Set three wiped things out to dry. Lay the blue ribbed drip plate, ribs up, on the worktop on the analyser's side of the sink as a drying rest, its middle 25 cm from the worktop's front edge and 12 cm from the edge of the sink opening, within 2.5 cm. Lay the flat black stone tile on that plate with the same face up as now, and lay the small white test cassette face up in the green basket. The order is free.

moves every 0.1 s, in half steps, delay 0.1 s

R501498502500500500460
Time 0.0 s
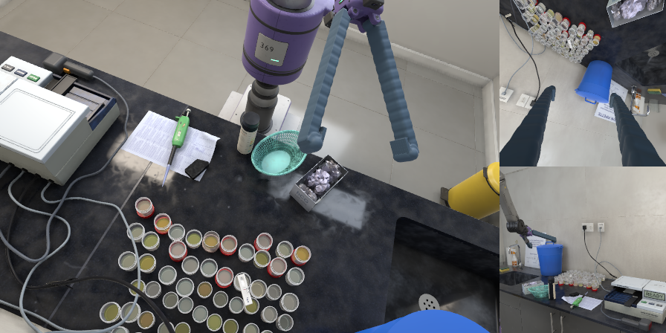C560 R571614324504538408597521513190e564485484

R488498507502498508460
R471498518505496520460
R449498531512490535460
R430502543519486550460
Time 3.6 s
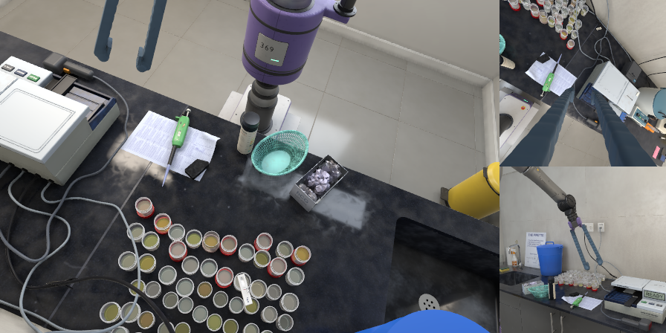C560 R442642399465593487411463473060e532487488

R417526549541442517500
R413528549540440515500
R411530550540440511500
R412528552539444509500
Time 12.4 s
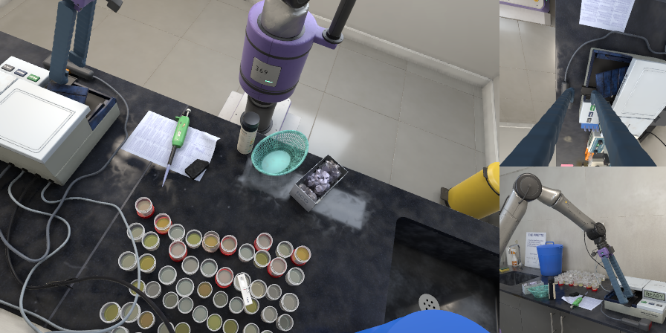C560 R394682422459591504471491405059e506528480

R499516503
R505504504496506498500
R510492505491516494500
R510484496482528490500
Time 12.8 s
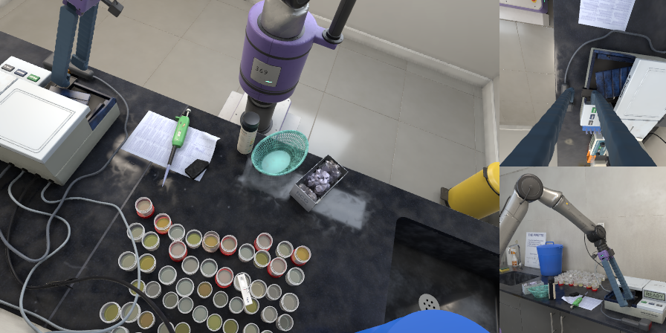C560 R394685423460592503467489406060e505529480

R509486485477538486500
R508488479472544482500
R506488475471548480540
R506486475470548481540
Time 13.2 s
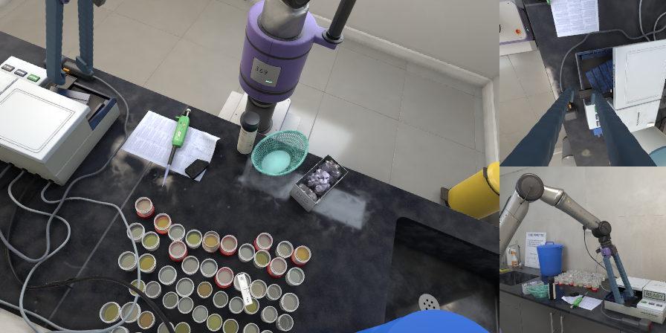C560 R396682419470595497440479423060e503529482

R505492471470548481540
R506492468469548479530
R503494467469548479500
R502496466470548481500
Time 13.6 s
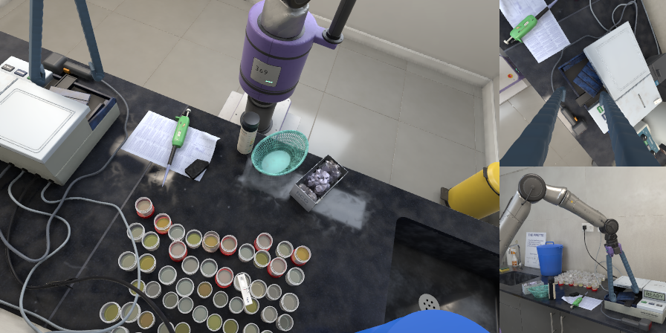C560 R397681412482597482411477461121e497531485

R504498465470548481500
R502506468471544483500
R500512474474538485500
R504514479481528488500
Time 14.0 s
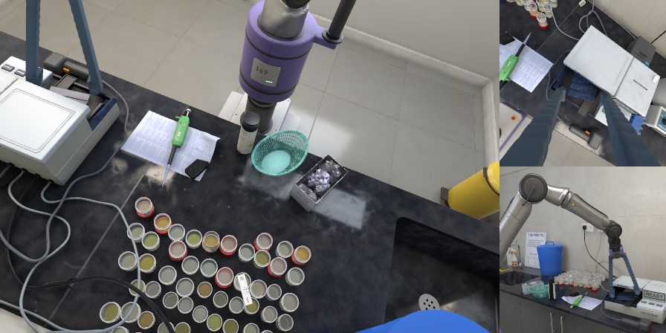C560 R397682405486594468401485498121e494532488

R501510486487518494500
R501504494493508497500
hold
R500498500
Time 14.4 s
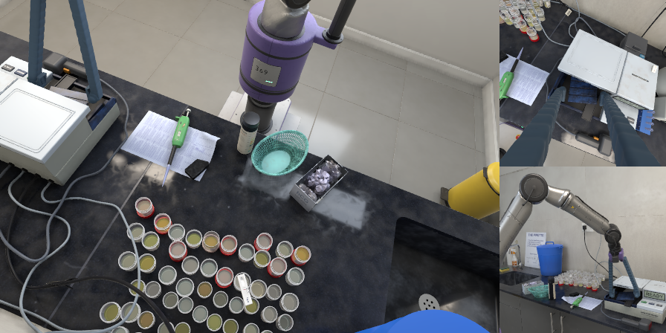C560 R397684403486592464401488507121e493532489

hold
hold
hold
R496504498
R491510494501502502500
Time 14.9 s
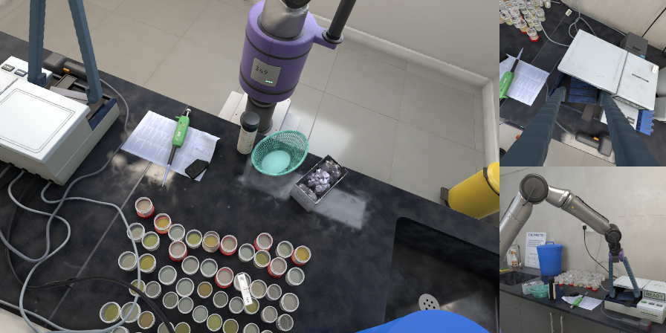C560 R397684403486592464401488507121e492532489

R492512495
R497508499
R499504503498500501500
R501502502
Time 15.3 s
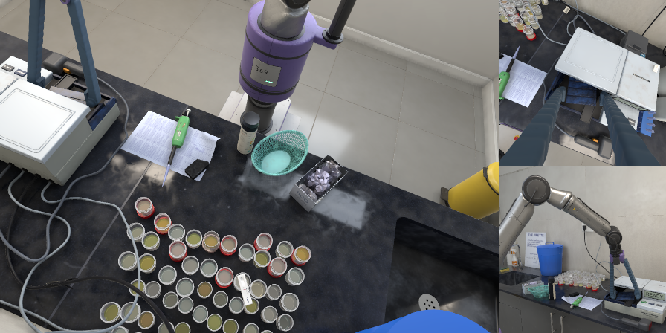C560 R396687402486592464401488508121e491534487

hold
hold
R500496500500500500471
hold
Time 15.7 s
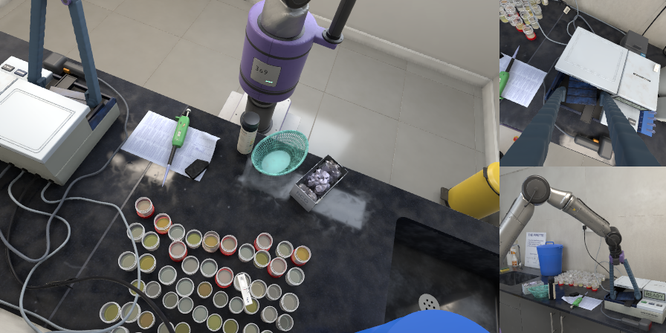C560 R396687402485592464401487508119e491534487

hold
hold
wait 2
R500492504500500493500
R501486506501500486500
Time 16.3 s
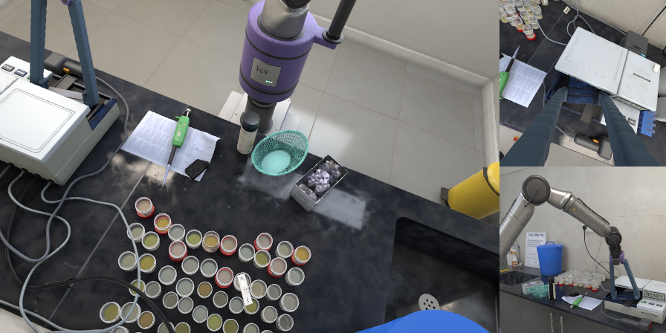C560 R396687402486592464401488508108e490534487

R502484511501500483500
R507486519499500484500
R514486541498502489500
R524488565498504497500
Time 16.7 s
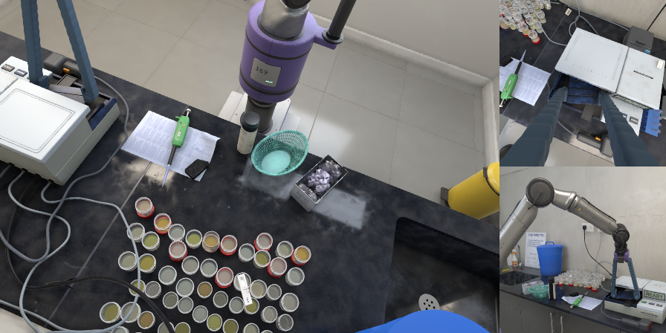C560 R397685405497593464400500508108e486536490

R534486582497504499500
R540480584500504500500
R552456565501504497500
R567428536501504497500
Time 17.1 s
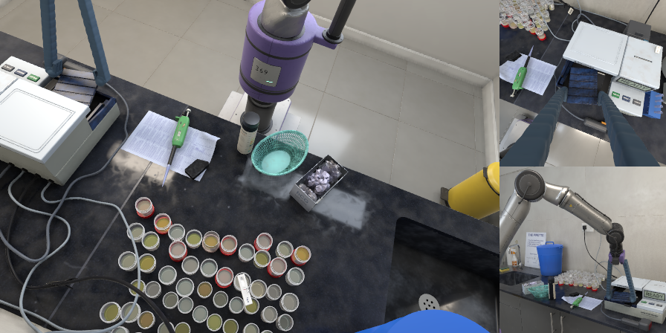C560 R404681421495592461401500512108e496527501

R582410508499504498500
R591410484499504498500
R599432458499502498500
R606456435498502497500
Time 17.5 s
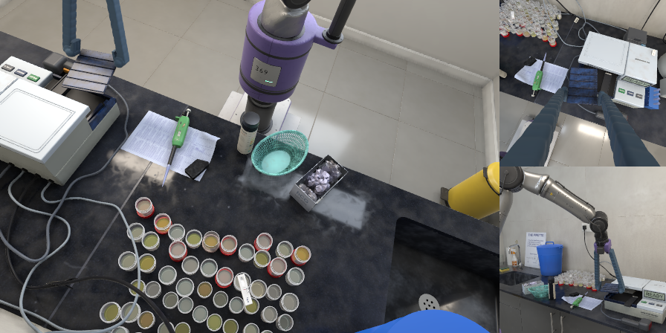C560 R422663421493592460401499516108e518516506

R607478422498502497500
R606488420498502497500
R605490419498502497500
R607490418496502498500
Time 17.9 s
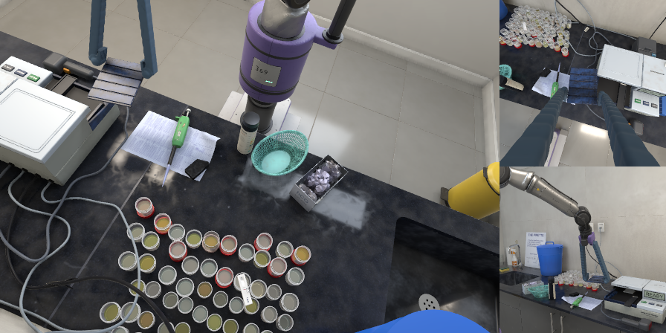C560 R446659405492592461402499519108e532513505

R607490418495502496500
R607490418495502496500
R606494420498502497500
R609496421498502497500
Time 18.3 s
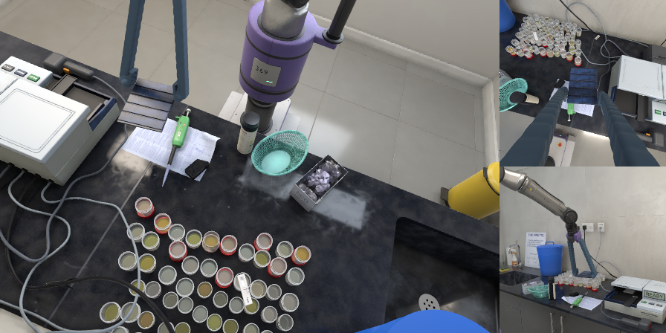C560 R469658386490592461402499522108e541512502

R610498423497502495500
R612500426497502495500
R616504429495502496500
R615506431496502498500
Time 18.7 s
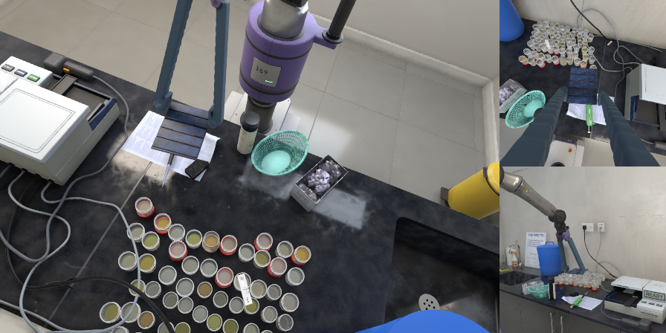C560 R490658372489592462403499525108e546512498

R615508436498502497500
R618512436497502495500
R620516440497502495500
R621518444497502495500
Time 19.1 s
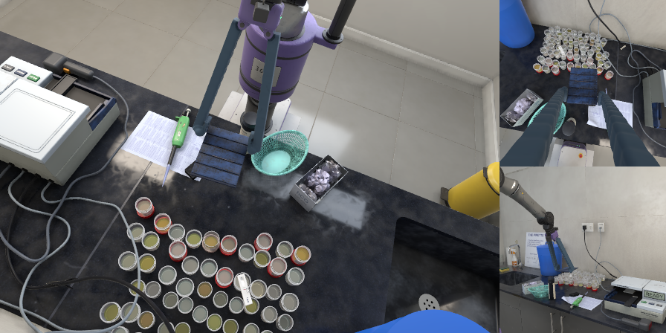C560 R518661355487592462404499528108e554514488

R622520446498502497500
R624522449498502497500
R624526454498502497500
R623528455497504495500
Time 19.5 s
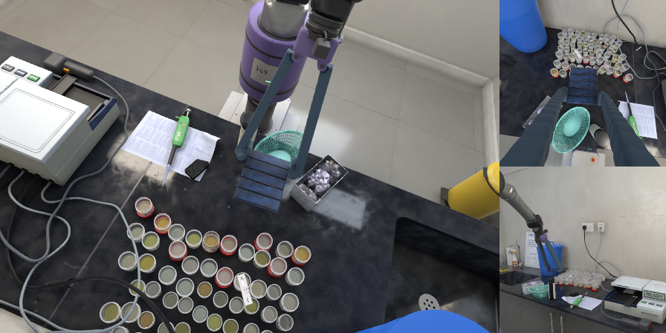C560 R545666344486591462405498531108e562517478

R623528455
R623528455498502497500
R622532458498502497500
R620536459498504497500
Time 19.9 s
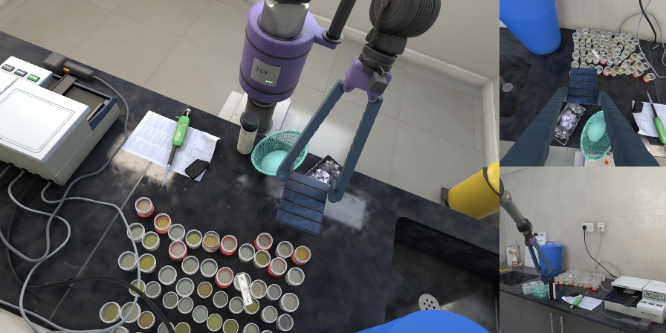C560 R572672334485591462406499535108e574523465

R610544461
R602552463498502497500
R586558468
R573560474498500497500
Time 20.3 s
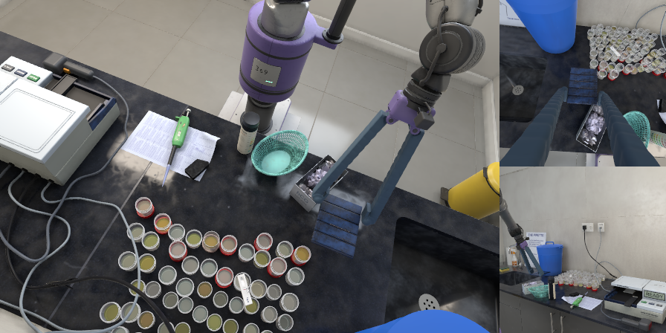C560 R596684325484592463407499538108e586533452

R562564478
R557566481498500497500
R545554486
R530536491497500499500
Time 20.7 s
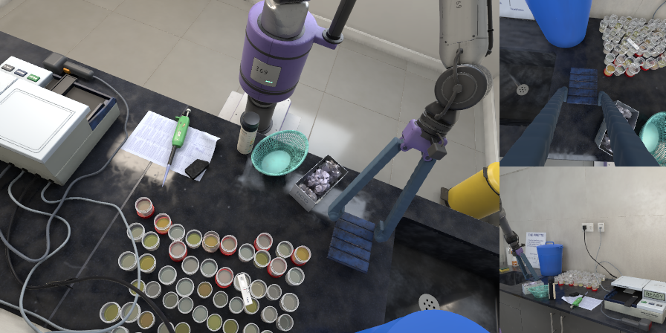C560 R609698320485592463408500538108e594541443

R514518496
hold
hold
hold
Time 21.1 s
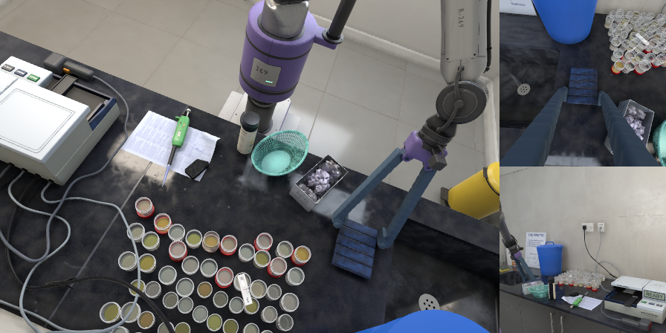C560 R612702319485591462408501538108e595543442

R499504510
R497510518
R498512515
R501508509
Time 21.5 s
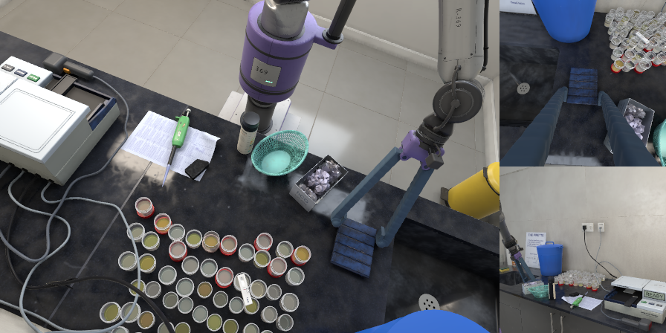C560 R611704321485591462408501538108e595542442

R500506504
R499502503500500500520
hold
R500500500500500500500
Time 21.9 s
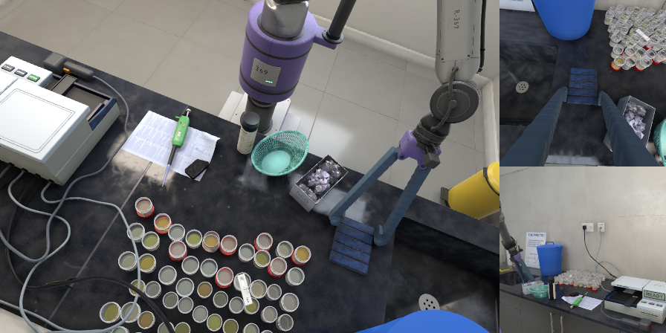C560 R611706322485591462408501538126e596543442

hold
hold
hold
R498474497
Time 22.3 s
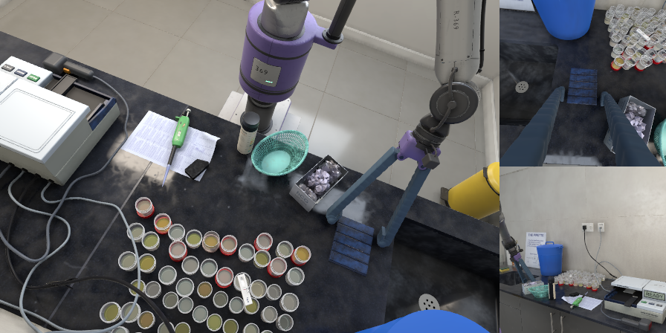C560 R611706322485591462408500538129e596543442

R493448493
R482420485
R467408478498496501460
R437420463496490500460
